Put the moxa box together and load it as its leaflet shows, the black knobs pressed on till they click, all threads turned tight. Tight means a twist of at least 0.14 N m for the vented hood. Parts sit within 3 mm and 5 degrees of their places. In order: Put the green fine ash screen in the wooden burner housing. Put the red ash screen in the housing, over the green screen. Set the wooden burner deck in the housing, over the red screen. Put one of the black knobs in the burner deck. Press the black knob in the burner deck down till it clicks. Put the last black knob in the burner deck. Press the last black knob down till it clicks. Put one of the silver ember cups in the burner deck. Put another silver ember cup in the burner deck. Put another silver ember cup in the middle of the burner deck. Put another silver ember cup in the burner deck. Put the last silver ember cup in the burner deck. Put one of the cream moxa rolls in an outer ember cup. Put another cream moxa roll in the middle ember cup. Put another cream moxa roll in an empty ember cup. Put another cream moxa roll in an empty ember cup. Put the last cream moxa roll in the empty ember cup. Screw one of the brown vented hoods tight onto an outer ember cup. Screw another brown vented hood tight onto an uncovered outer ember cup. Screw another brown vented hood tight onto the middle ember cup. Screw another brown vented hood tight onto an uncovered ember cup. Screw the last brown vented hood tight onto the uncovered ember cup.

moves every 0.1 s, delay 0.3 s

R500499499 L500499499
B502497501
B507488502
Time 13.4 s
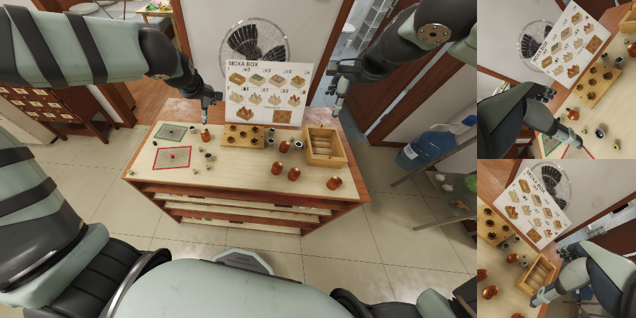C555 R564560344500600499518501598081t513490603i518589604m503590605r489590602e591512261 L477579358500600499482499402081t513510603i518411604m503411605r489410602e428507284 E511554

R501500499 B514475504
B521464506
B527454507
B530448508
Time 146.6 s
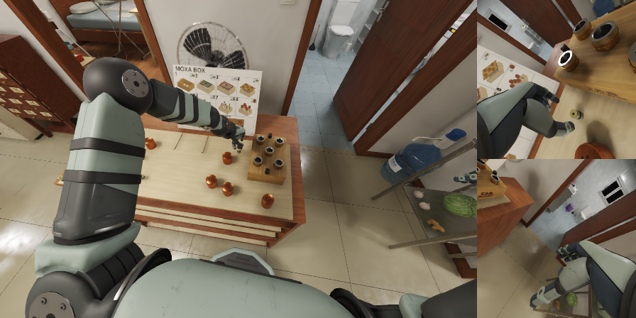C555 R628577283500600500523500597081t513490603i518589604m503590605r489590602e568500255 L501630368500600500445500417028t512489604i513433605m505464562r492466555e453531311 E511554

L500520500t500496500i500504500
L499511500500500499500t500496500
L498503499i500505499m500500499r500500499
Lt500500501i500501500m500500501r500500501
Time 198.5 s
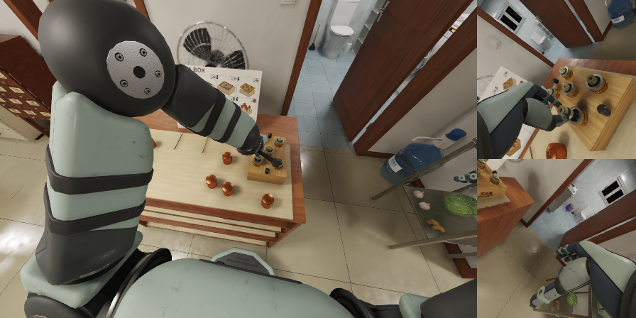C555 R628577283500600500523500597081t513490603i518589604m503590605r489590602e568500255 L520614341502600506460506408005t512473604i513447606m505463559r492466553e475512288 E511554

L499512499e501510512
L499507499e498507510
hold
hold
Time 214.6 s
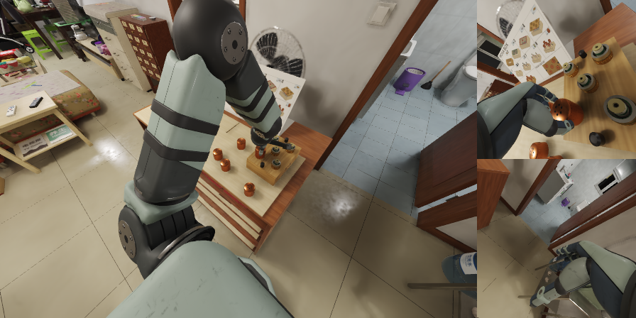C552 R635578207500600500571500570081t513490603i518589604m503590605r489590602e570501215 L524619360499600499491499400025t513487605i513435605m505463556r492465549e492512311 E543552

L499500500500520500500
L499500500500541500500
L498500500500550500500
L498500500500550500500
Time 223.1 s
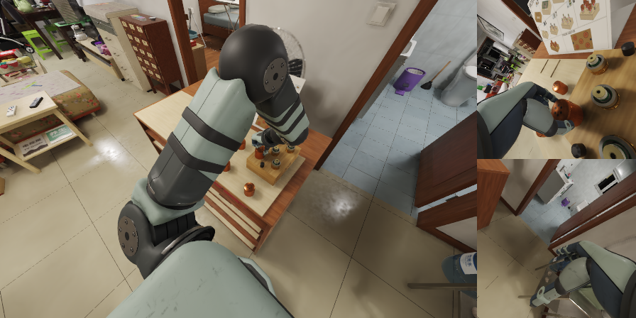C552 R635578207500600500571500570081t513490603i518589604m503590605r489590602e570501215 L523619360499600500533500406025t513487605i512436605m505463555r492466550e502516308 E543552

L498500501500551500500m500499499r500499498
L497500501500550500500
L497500501500550500500
L498500501500552500500
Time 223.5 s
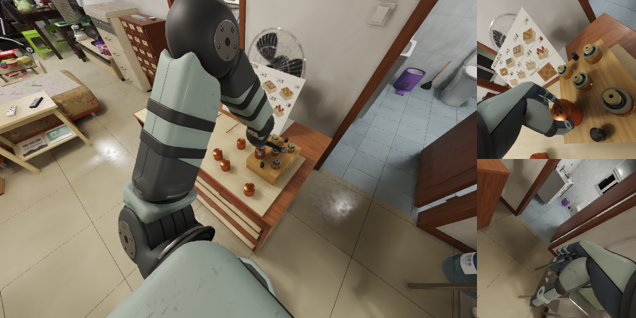C552 R635578207500600500571500570081t513490603i518589604m503590605r489590602e570501215 L524619360499600500459499409025t513487604i512436605m505463554r492465548e484511315 E543552

L498500501500554500500
L498500501500555500500
L498500501500555500500
L498501501500555500500t498489498m500500499r500499500
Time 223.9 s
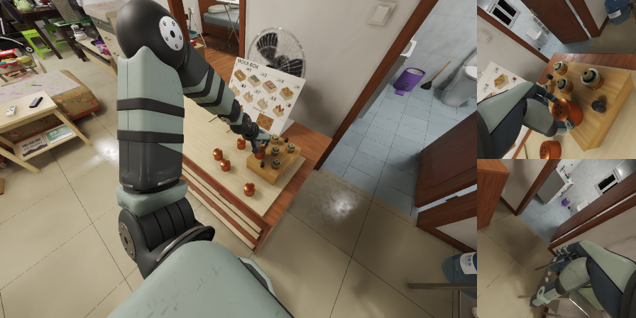C552 R635578207500600500571500570081t513490603i518589604m503590605r489590602e570501215 L524619360500600500408500460025t514487604i512436605m505462553r492465547e466516324 E543552

L498500501500555501500
L498500501500556501500
L498501501500556501500
L498500500500555501500
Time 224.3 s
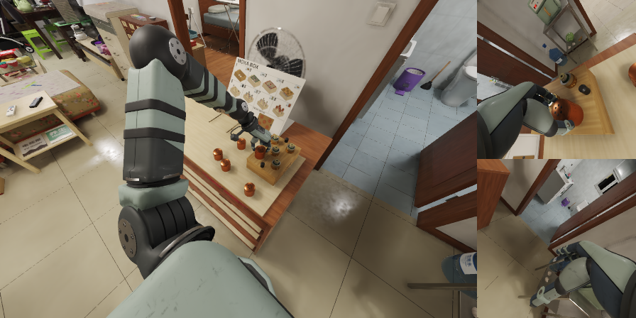C552 R635578207500600500571500570081t513490603i518589604m503590605r489590602e570501215 L524619360500600500407500536025t514487604i512436605m505462553r492464547e468525331 E543552

L498500500500555501500
L499500500500555501500
L499500500501555501500
L498500500501555501500
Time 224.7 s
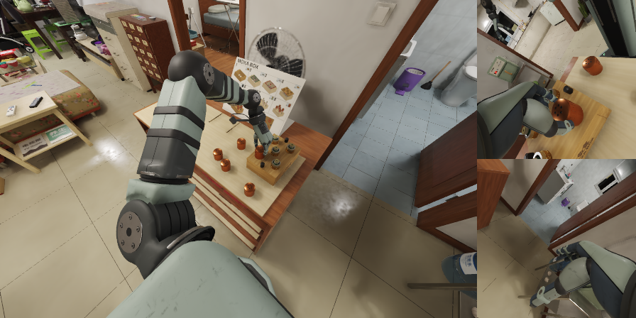C552 R635578207500600500571500570081t513490603i518589604m503590605r489590602e570501215 L524619359501600500461500592025t513487604i512436605m505462552r492464547e479537336 E543552

L498500499501556502500
L499500499501542502500
L499500500500521501500
hold
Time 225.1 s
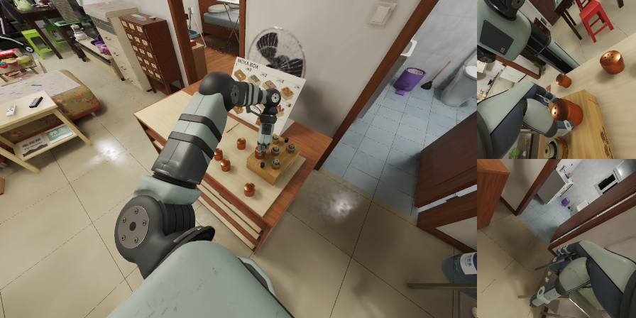C552 R635578207500600500571500570081t513490603i518589604m503590605r489590602e570501215 L524620359501600500537500593025t513487604i512436605m505462552r492464547e493545335 E543552

L498500500501501501500
hold
hold
hold
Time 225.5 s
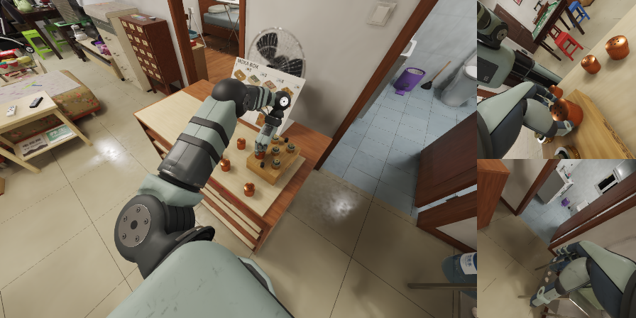C552 R635578207500600500571500570081t513490603i518589604m503590605r489590602e570501215 L524620360500600500554500584025t512487604i512436605m505462552r492464547e496546334 E543552

hold
L499499500t499492499i501509498
Lt500498500i500503500
Lt500501500i500499500
L499499499
L499498499t500501500
L499497499500499500500t500501500i501500500
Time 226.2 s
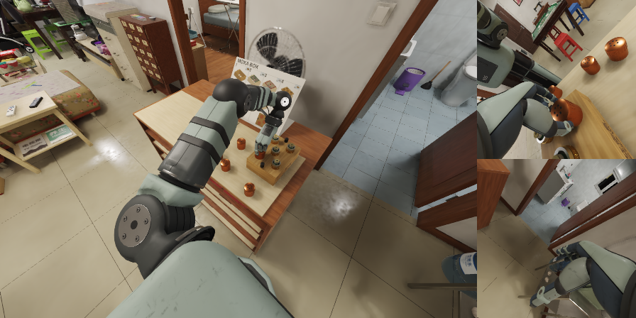C552 R635578207500600500571500570081t513490603i518589604m503590605r489590602e570501215 L523620360500600500554500584027t512488604i512434605m505462552r492464547e496546334 E543552

L499492499500492500500t500504500i500497500
L499488499500482500500t500507500i500492500m500501503r500501503
L498491499500466499500t500505500i500493500m500501506r500501504
L498496499500454499500i500497500m500501507r500501504
L498499500500447499500m500500505r500501504
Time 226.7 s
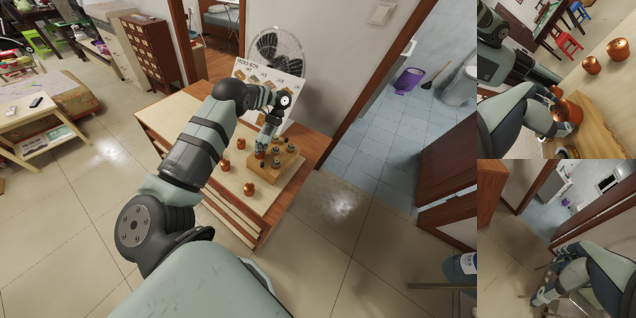C552 R635578207500600500571500570081t513490603i518589604m503590605r489590602e570501215 L523617360500600500547500588031t512491604i512432606m505462552r492464547e493544335 E543552

L499499500500446500500m500500504r500501504
L499499499500446500500r500501504
L499499499500446499500m500500502e468473491
L499499499500446499500
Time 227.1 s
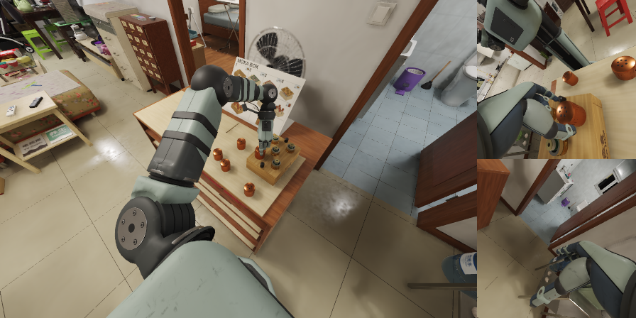C552 R635578207500600500571500570081t513490603i518589604m503590605r489590602e570501215 L524616360500600500483500599037t512495604i512427606m505464560r492465552e481537336 E543552

L499499499500447499500
L500499500500447499500
L500499500500446499500
L499499499501446500500
